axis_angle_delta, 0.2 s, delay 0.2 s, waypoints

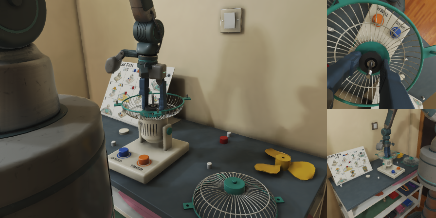R 447 257 187, -6 6 -100, -53 84 9, 49. Base. Camera 12 -460 464, 54 77 -33, 81 -59 -4

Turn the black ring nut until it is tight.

position: 2.2 0.2 -0.1; rotation: -0.01 -0.01 -1.00 52.9; gripper: 3.9
base: 0.1 0.0 0.0
